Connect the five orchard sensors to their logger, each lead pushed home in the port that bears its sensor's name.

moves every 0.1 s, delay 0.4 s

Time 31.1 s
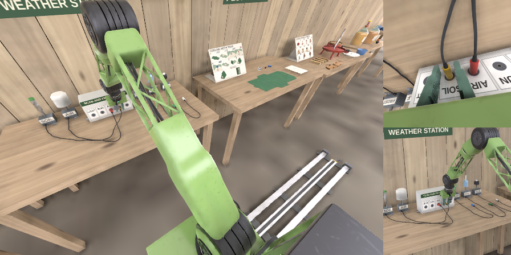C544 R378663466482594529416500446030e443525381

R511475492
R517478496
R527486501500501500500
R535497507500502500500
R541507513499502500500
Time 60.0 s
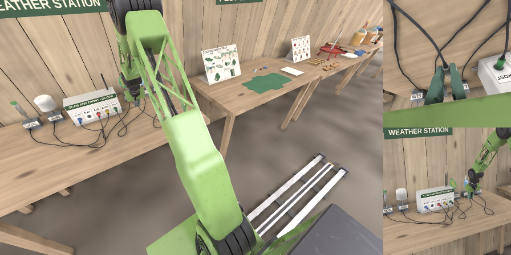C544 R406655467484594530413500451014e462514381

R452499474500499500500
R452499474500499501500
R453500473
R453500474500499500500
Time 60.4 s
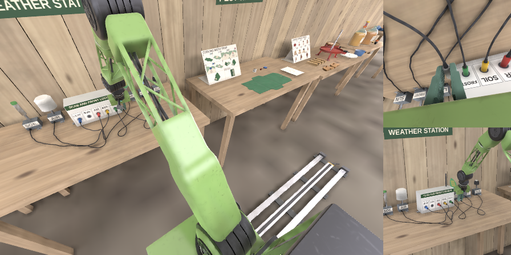C544 R386655456483594529414500449014e450515374

R454500474500498500500
R459500477
R465501481
R471508487500499500500
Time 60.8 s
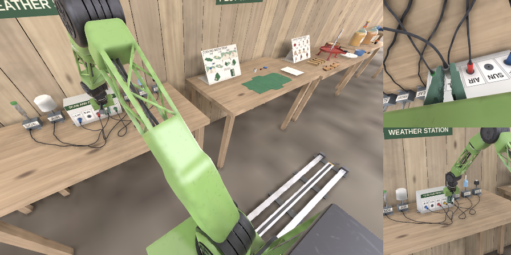C544 R365655445482594529414500448014e439517367

R477516493
R484518498
R491517501
R497510502
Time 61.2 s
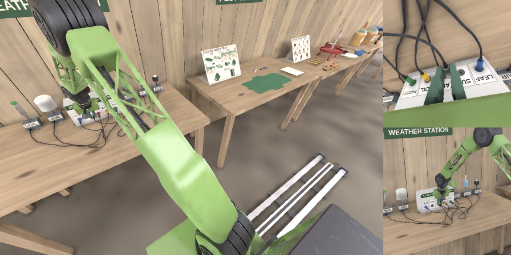C544 R348655435482594529415500447014e429521361

hold
hold
R500500500
hold
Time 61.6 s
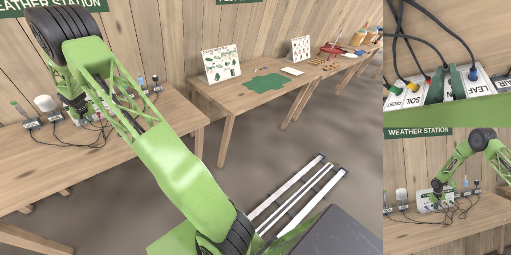C544 R342663435482594529416500446014e422527362

hold
R497500504
R495500507
R495500508
R496499507
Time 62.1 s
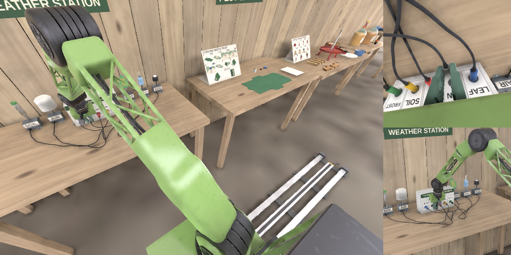C544 R342663435482594529416500446014e422527362

R496500507
R496500506
R496500505
R497499505
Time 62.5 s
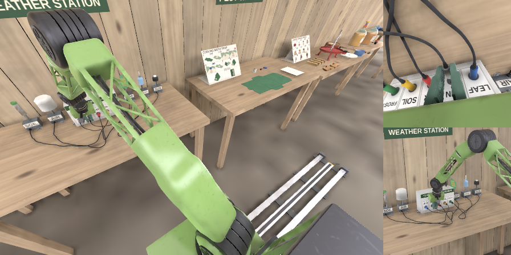C544 R340663437482594529416500446014e421529364

R496500507
R496500507
R495500508
R495500508
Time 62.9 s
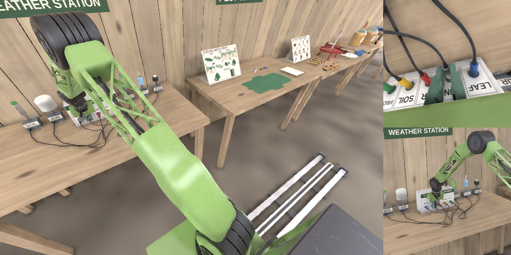C544 R339663440482594529416500446014e420531365

R496500506
hold
hold
R498500503
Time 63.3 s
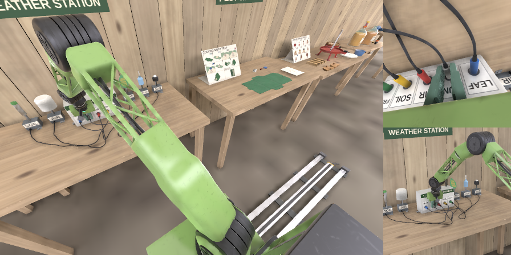C544 R338663441483594528416500446014e420532366

R500500500
R501500499
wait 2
R500500500
hold
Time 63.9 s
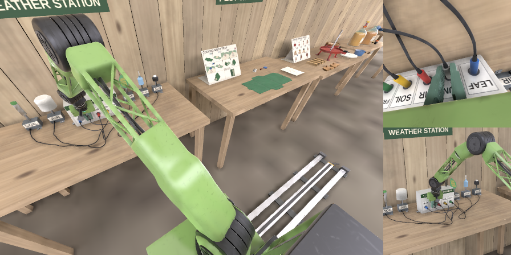C544 R338663441482594528416500446014e420532366

hold
hold
R500500500500500500516
hold
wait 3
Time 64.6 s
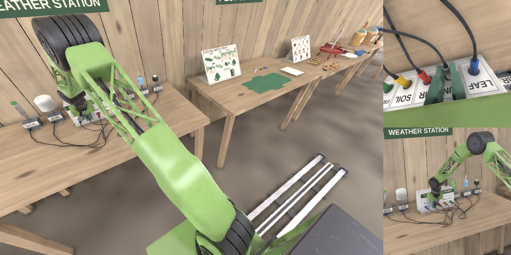C544 R338663441482594529416500446014e420532366

hold
R503491496
R505481493
R508472490
R509472489
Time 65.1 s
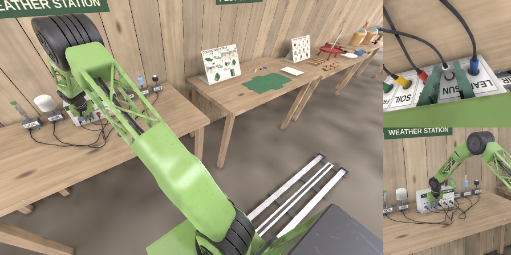C544 R338663441482594529416500446030e420532366

R513473486
R517475484499500500540
R523476480499500499540
R530477476498500499540
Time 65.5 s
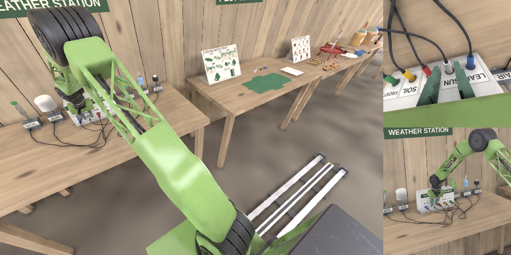C544 R340656439482594529416500446030e423526363

R534476473498500499540
R535476473498500498540
R532478474498500498535
R528481478498500499500
